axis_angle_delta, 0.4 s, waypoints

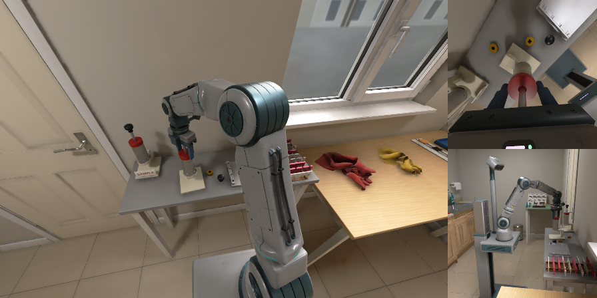R 527 223 214, 0 0 -100, -69 -72 0, 59. Base. Camera 6 137 684, 74 -12 -67, -16 -99 0

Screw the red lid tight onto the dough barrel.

position: 0.0 -0.1 0.0; rotation: 0.00 0.00 -1.00 53.3; gripper: 4.9
base: 0.0 0.0 0.0
